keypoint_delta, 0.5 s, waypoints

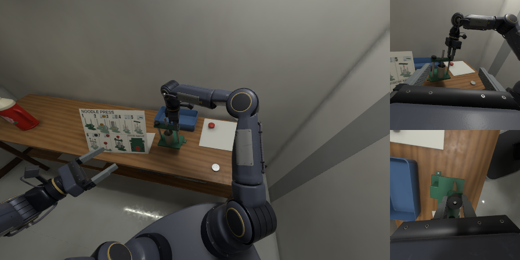R -104 527 507, 0 100 -1, 2 -1 -100, 29. L -320 417 237, 66 7 75, 75 -12 -65, 110. Base. Camera 788, 0 74 67, 100 0 0

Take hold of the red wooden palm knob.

R500500498500500518499501488 L500500500500500500500500500 B500500500
